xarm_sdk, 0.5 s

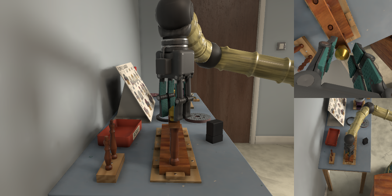R 729 87 177, 0 0 -100, -71 71 0, 36. Camera 759 611 321, 7 -98 -21, -100 -7 -3
arm.set_servo_cartesian([729.2, 86.6, 177.3, -179.8, 0.0, -135.0])
arm.set_gripper_position(271)

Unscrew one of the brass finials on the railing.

arm.set_servo_cartesian([729.4, 85.9, 178.3, -179.8, 0.5, -194.4])
